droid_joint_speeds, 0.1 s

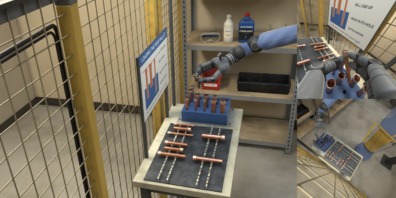R joints 70 72 -90 86 -12 38 141, 876 -472 227, 51 78 -36, 86 -46 23, 8, tips 0 -16 176, 15 13 178, -15 17 178. Torso joints 835. Base. Camera 140 1022 976, 52 -72 -46, -83 -55 -7

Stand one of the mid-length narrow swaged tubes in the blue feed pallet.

[-0.47, -0.13, 0.28, -0.45, 0.66, 0.55, 0.97, 1.00, 0.000, 0.000, 0.000, 0.000, 0.000, 0.000, 0.000, 0.000, 0.000, -0.003, 0.000, 0.000, 0.00]
